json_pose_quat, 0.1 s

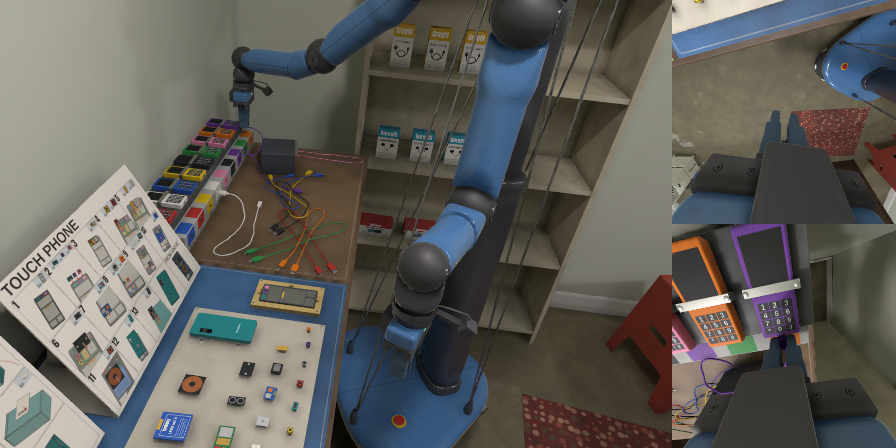R 447 -662 94, 1 -1 -100, -39 -92 0, 11. L 325 467 113, 0 0 -100, -72 -70 0, 13. Base. Camera 649 983 792, -27 -79 -55, -96 28 8
{"right": {"position": [0.447, -0.662, 0.094], "rotation": [0.002, 0.980, -0.197, 0.004], "gripper": 0.011}, "left": {"position": [0.325, 0.467, 0.113], "rotation": [0.001, 0.921, -0.389, 0.000], "gripper": 0.013}, "base": [0.000, 0.000, 0.000]}

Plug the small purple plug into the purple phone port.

{"right": {"position": [0.445, -0.661, 0.094], "rotation": [0.002, 0.981, -0.196, 0.003], "gripper": 0.026}, "left": {"position": [0.324, 0.468, 0.112]}, "base": [0.000, 0.000, -0.001]}
